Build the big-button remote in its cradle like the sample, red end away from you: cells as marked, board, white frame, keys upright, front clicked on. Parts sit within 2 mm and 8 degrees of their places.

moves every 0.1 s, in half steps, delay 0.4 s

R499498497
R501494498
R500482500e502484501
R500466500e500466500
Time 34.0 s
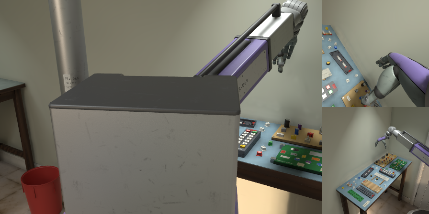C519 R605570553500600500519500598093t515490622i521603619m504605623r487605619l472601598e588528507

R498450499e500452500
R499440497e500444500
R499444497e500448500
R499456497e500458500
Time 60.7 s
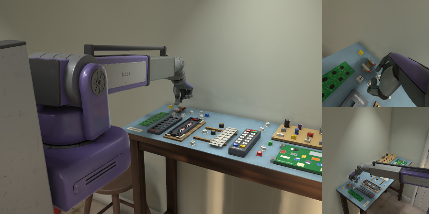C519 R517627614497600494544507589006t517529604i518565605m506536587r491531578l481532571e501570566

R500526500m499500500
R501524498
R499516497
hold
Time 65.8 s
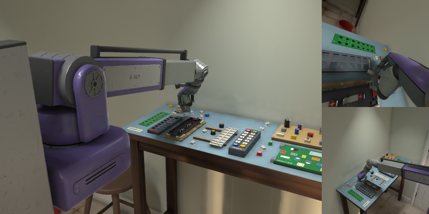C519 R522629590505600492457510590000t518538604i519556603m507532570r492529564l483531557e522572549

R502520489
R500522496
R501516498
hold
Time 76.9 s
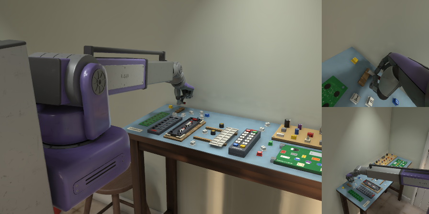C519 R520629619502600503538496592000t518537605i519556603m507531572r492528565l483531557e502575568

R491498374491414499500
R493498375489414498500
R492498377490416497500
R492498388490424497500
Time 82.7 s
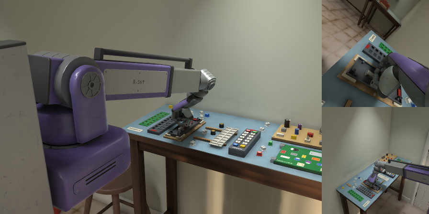C519 R517635564507600494421509560000t517543603i520554603m506536587r491532578l482532571e523577533

hold
Rt501497503i500499500r500500499
Rt501500501i501497498m500499497r500499497l501500498
Rm500498496r500499496l501499497
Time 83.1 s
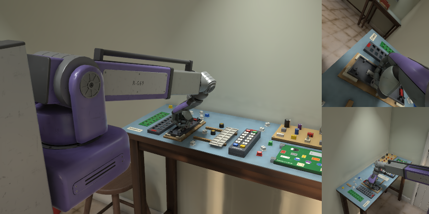C519 R517637564507600495421508560000t517543601i520555602m506536587r491532578l482532571e523578533

R503514499t501498504i500499501r500499497l501500498
R501506498t499489508i498510505m500499500r500500499l501500500
R501488498500502500500t498478509i497522507m500501503r500500502l500501502
R500464500500506500500t498476508i496525505r500501502
R496450507500520500500t498479505l500501502
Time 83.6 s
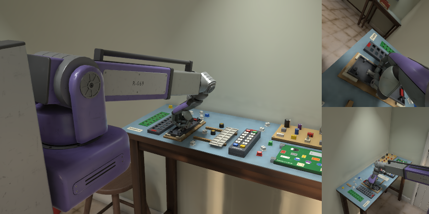C519 R517637564507600495421508560000t517542599i520554601m506535584r492531576l482531568e523579534

R487452518502538501500t500489500i498509500m500501501
R480468525502560501500t500495500
R476484532502576501500
R472494535502584501500
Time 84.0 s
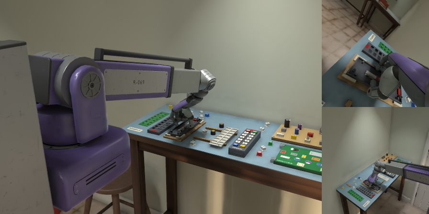C519 R516632565507600494424509564022t515519608i516578607m506535586r492531578l482532570e522574533

R471498537504586500500t500501500
R470498538505588499500
R471498537504586498500
R470498538504588498500
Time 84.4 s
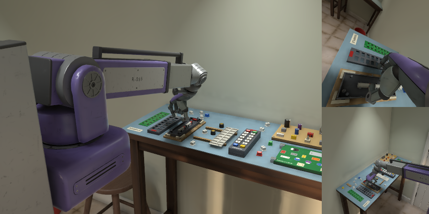C519 R512628571503600492461508592029t515514608i516581607m506536587r492532578l482532570e512570530

R470498538504588498500
R470498538504588498500
R470498538504588498500
R472500539504588498500
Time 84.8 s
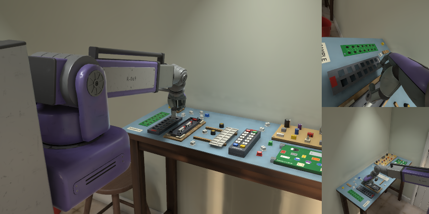C519 R507628577499600493511507599028t515515608i516581607m506536587r492532578l482532570e499570530

R472500539502588497500
R473498538500588496500
R471498537500590496500
R470498538500590496500
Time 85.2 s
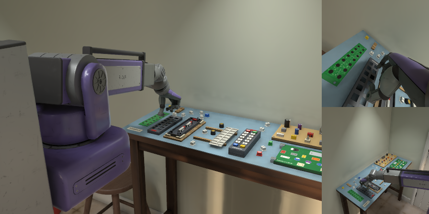C519 R501628585496600496565505576028t515515608i516581607m506536587r492532578l482532570e482571538

R470498538500588496500
R473498538498586496500
R471498537498588496500
R473498533497580498500
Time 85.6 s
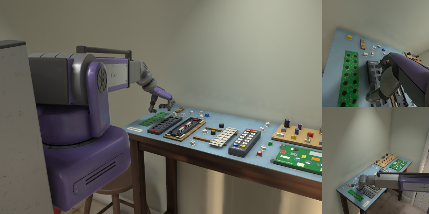C519 R496628593497600500596503526028t515515608i516581607m506536587r492532578l482532570e469572555

R476500528498566499500
R486510520498546499500
R492526509497526501500
R498534503
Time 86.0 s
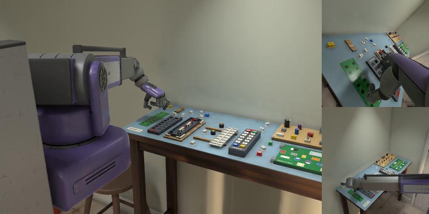C519 R490628600500600501595501468028t515515608i516581607m506536587r492532578l482532570e461573577

R500530500
R499520497500500500500
R499508497
hold
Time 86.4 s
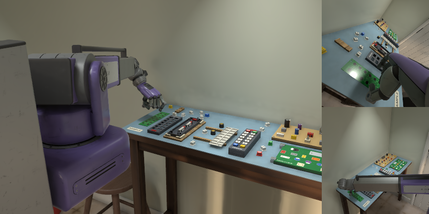C519 R487631604500600500582500443028t515515608i516581607m506536587r492532578l482532570e460575592

hold
hold
hold
R501502498
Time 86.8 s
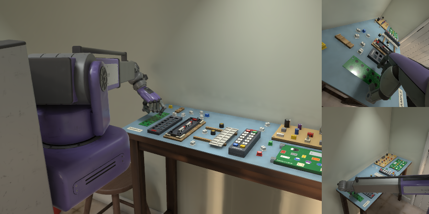C519 R487635604500600499582500443028t515515608i516581607m506536587r492532578l482532570e460580592

R501508498
R501518498
R501526498
R502526497
R502518497
hold
Rt500499500
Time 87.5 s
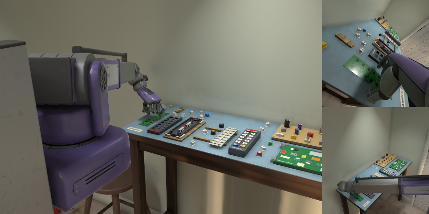C519 R487637604500600500582500443028t515515608i516581607m506536587r492532578l482532570e460581593

Rt501502499i501498498
R499504497t501505498i501495498
hold
Rt501504498i501496500
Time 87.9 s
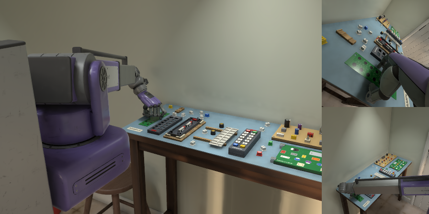C519 R487640604500600500582500443028t515515607i516581607m506536587r492532578l482532570e460584593

Rt501504498i501495500
Rt501504499
Rt500502500i500498500
Rt499504499i500495498m500499497r500499497l501500499
R503502499502500501500t500507498i501492497m500498496r500499496l501499496
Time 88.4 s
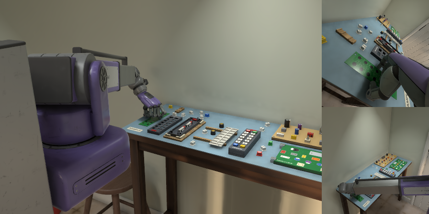C519 R487641604500600500582500443021t516521605i517577605m506536587r492532578l482532570e460585593

Rm500498496r500499496l502499496
R501500498i501492498m500498496r500499496l502499496
Rm500498496r500499496l502500496
Rm500499496r500499496l501499496
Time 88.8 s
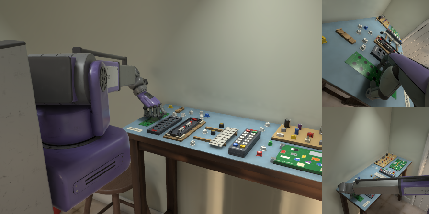C519 R487641604500600499582499443020t517521605i516577605m506536585r492531577l482532569e460585593

Rm500499496r500499496l501499496
Rm500499496r500499496l500499496
Rm501499496r500499496
Rm501499496r500499496
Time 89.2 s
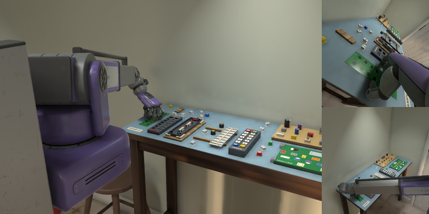C519 R487641604500600500582500443018t517521605i516577605m506533580r492530573l484531563e460585592

Rt500507498m500500496r500499496l500501499
hold
hold
R501494498m500501498r500500497l501501499
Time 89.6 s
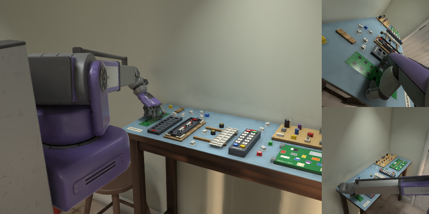C519 R487641604500600500582500443018t517521605i516577605m507532576r492529569l484530559e460585592

R501482498
R505458496
R510440487
R528440468
R549452445501500498500
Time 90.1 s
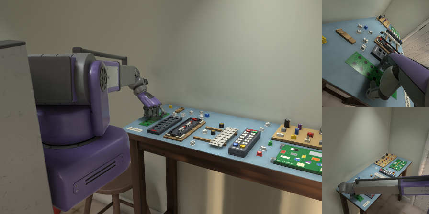C519 R487641604500600500582500443018t517521605i516577605m507532571r492528565l483531557e460584592

R571472423501498498500
R582486409501498498500
R591496401501498498500
R590498402502498497500
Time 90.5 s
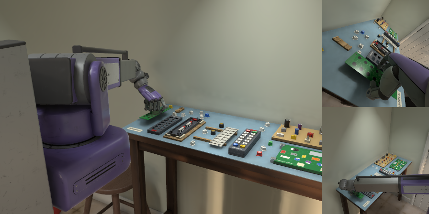C519 R491631601500600500582500443018t517521605i516577605m507533570r493528564l484531556e465575587

R582498409
R568498424501498498500
R547498449501498498500
R525500473
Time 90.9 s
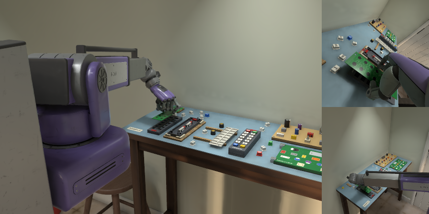C519 R507628583501600501583500444018t517521605i516577605m507533570r493528564l484531556e478573568

R509506489
R502512497
hold
hold
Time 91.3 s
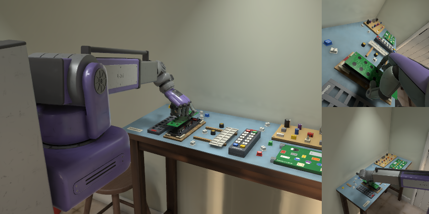C519 R519628571502600502584500445018t517521605i516577605m507533570r493528564l484531556e486573557

hold
hold
hold
R501504498
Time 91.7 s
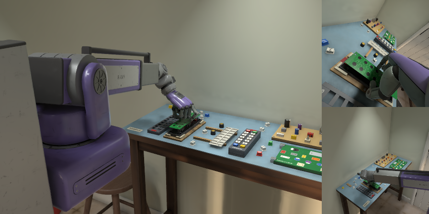C519 R520630570502600502584499445018t517521605i516577605m507533570r493528564l484531556e486575557

R501508498499500502500
R501512498499498502500
R501512498499498502500
R499512497
R501510498
R501506498
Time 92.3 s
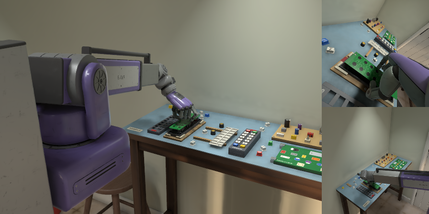C519 R520631570502600502584500445018t517521605i516577605m507533570r493528564l484531556e486576558

R501504498
hold
hold
hold
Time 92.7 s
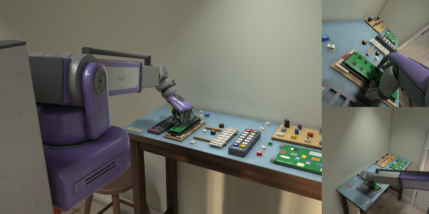C519 R520634570501600501584500446018t517521605i516577605m507533570r493528564l484531556e486578558

Rt500504499i501496499
Rt501500500i500500501r500500501
Rt500499500i500501500r500500501
Rr500500499
Rt499497501i499502500m500500503r500500502l500500502
Rt499495502i499503502m500501508r499501506l500499505
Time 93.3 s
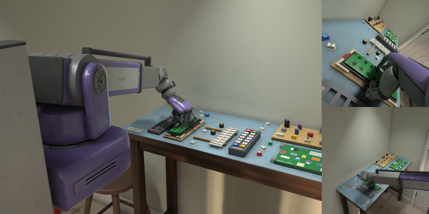C519 R520635570501600501584500446018t517521605i517577605m507533570r493528564l484531556e486578558

Ri500502500m500502509l499500506
Ri500501500m500503509r499503507l499501510
Rm500502508r499502506
Rm499501506r500502505l500501505
Rm499501504r500501503
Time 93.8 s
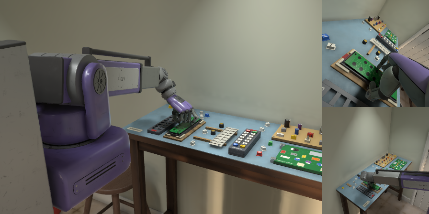C519 R520635570501600501584500446022t517518606i516579606m507533573r492528567l483531558e486578558

Rl500501502
Rl500501503
Rm500500501
hold
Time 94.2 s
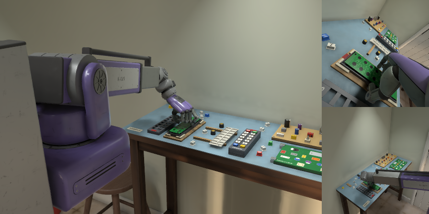C519 R520635570501600501584500446027t516516607i516580606m506536585r492531577l482532568e486578558

R501496498l500500501
R501490498
R502480497t499498501i499502503
R506470494
R513462489
R534472474499500502500
